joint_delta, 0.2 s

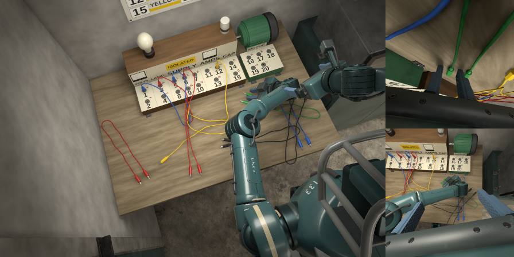R joints 150 25 -105 109 -67 75 63, 399 -41 1261, 53 8 -84, 26 -96 7, 110. L joints 89 -10 -121 60 -110 83 -55, 564 15 876, 43 47 -77, -73 68 1, 28. Torso joints 411. Base. Camera 80 329 2051, 34 -3 -94, -30 -95 -8

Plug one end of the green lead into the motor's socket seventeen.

R499500500499500500499500 L498501498501498495498501 B500500500
